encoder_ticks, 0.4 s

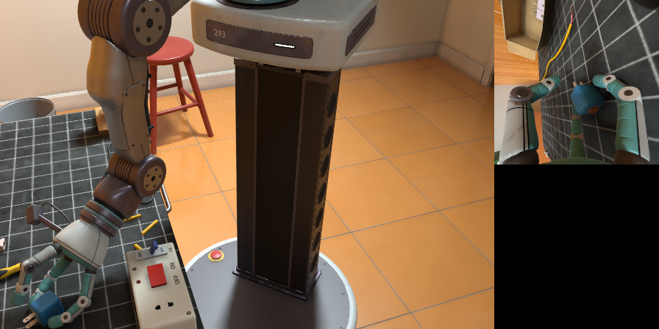R joints 10 96 88 -66 -171, 563 -85 30, 87 -15 -47, -43 24 -87, 49, tips 0 -31 123, 27 16 123, -27 15 123. Torso joints 723. Camera 831 361 572, -73 -36 -57, -44 90 0
2158,3135,3050,1302,108,49,0,-31,123,27,16,123,-27,15,123,723

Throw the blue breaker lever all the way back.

2158,3129,3057,1305,112,51,0,-32,123,28,16,123,-28,16,123,724
